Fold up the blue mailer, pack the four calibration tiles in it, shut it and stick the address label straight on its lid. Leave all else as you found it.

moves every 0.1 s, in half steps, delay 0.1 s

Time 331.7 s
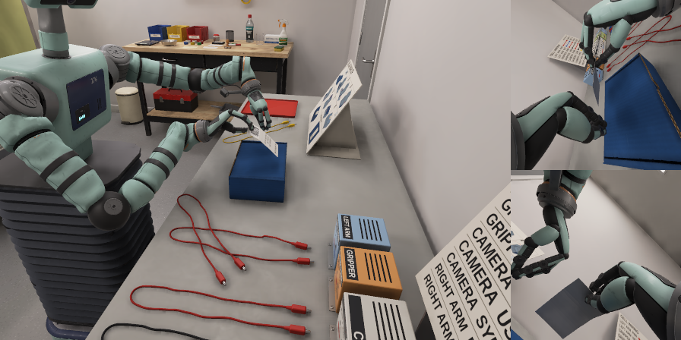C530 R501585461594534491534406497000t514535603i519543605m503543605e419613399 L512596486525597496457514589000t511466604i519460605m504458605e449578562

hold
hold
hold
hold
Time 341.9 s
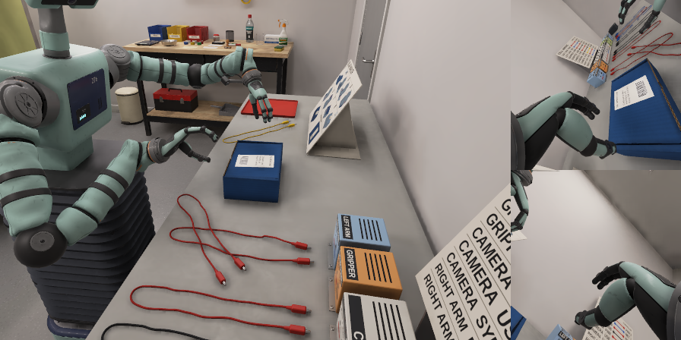C530 R476587430593534487534406495053t513507604i518571605m503572605e395614372 L511589493516598488454518587052t513493605i518429606m504428605e447576568

hold
L499496502
hold
L497498500
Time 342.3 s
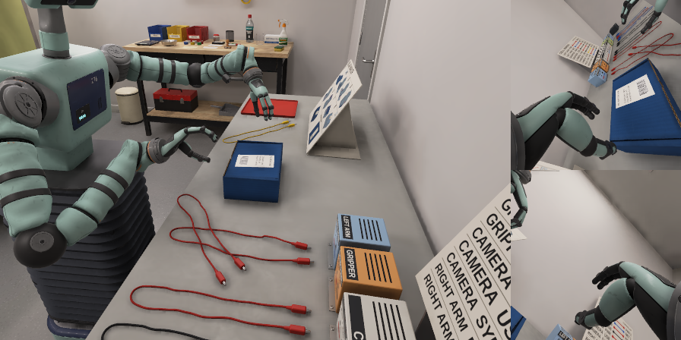C530 R476587430593534487534406495053t513507604i518571605m503572605e395614372 L511589494516598488454518587052t513493605i518429606m504428605e447575569

hold
hold
hold
hold
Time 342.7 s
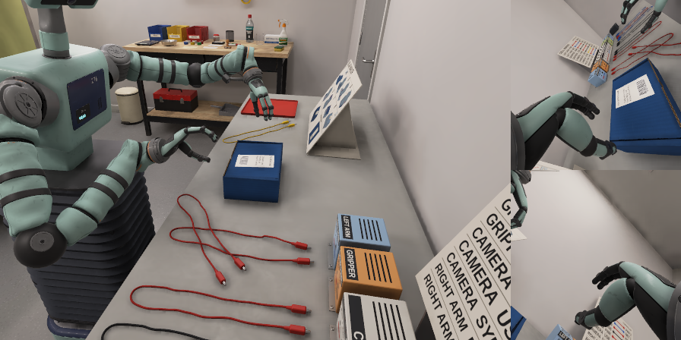C530 R476587430593534487534406495053t513507604i518571605m503572605e395614372 L511589494516598488454518587052t513493605i518429606m504428605e447575569

hold
hold
hold
hold
